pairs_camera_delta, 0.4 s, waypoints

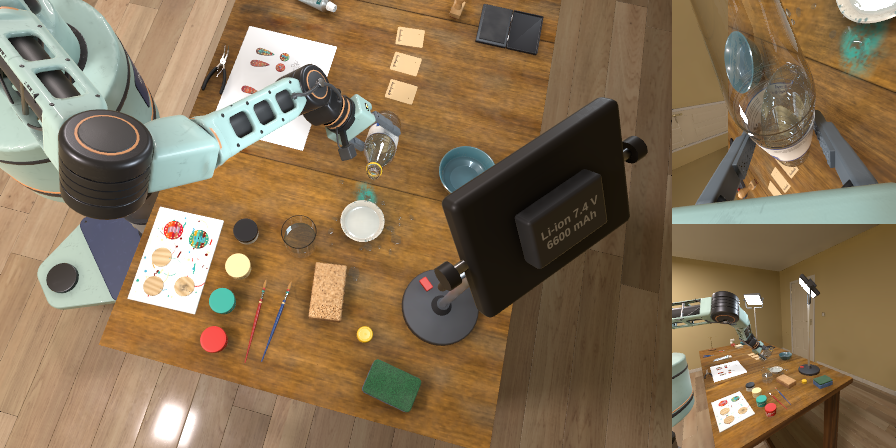R 96 -167 1090, 67 27 69, -72 46 52, 59. Camera 1980, 0 -32 -95

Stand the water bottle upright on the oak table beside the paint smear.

position x=-8 y=-3 z=-23 rotation rx=-16.8 ry=-3.0 rz=-3.6 grip=-6
